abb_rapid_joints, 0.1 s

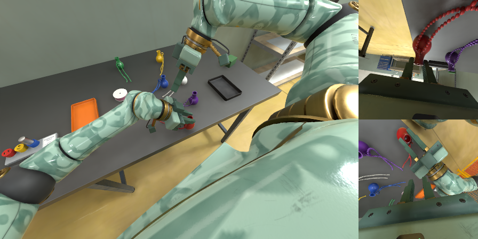R joints 116 76 -92 130 135 -85 39, 404 -229 209, 11 45 -88, -64 72 29, 22. L joints 76 -5 -85 87 -109 58 133, 340 -249 77, -29 -71 -64, 92 -40 3, 23. Torso joints 251. Camera 159 -45 472, 43 -35 -83, -63 -78 0
T_ROB_R: MoveAbsJ [116.0,76.3,-92.0,130.1,135.4,-84.5,39.3], vmax, fine, tool0;
T_ROB_R: g_MoveTo 22.2;
T_ROB_L: MoveAbsJ [75.9,-4.7,-85.1,87.4,-109.2,58.0,132.7], vmax, fine, tool0;
T_ROB_L: g_MoveTo 23.3;
Set_torso [250.6];

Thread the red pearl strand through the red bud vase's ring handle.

T_ROB_R: MoveAbsJ [116.0,76.3,-92.0,130.1,135.3,-84.5,39.3], vmax, fine, tool0;
T_ROB_L: MoveAbsJ [75.0,-6.6,-85.9,86.0,-111.3,57.2,136.9], vmax, fine, tool0;
T_ROB_L: g_MoveTo 0.0;
